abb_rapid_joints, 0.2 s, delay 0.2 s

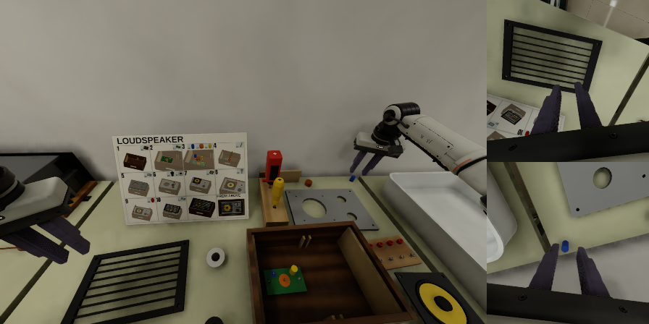R joints 64 59 -51 60 -114 88 -150, 542 -569 859, 14 -9 -99, 58 82 0, 32. L joints 114 70 -104 124 -79 93 -108, 360 299 952, 0 0 -100, -33 95 0, 24. Torso joints 324. Base. Camera 154 -17 1304, 76 -15 -64, -19 -98 0
T_ROB_R: MoveAbsJ [63.8,59.2,-50.8,59.8,-114.2,88.5,-150.2], vmax, fine, tool0;
T_ROB_R: g_MoveTo 32.1;
T_ROB_L: MoveAbsJ [113.7,70.5,-103.9,124.2,-78.8,92.7,-107.9], vmax, fine, tool0;
T_ROB_L: g_MoveTo 24.3;
Set_torso [324.0];
Set_base [0.0,0.0,0.0];

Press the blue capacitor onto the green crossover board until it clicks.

T_ROB_R: MoveAbsJ [64.2,56.1,-51.7,52.8,-116.7,83.9,-151.1], vmax, fine, tool0;
